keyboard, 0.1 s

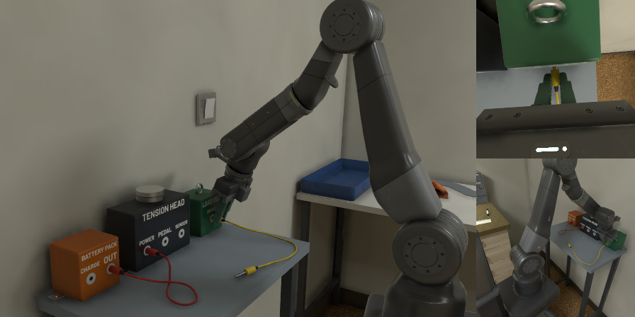R -40 401 1124, -33 92 20, 52 0 86, 12. Camera 451, 0 21 98, 100 -2 0

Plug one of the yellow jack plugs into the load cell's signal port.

> a3 w2 x12
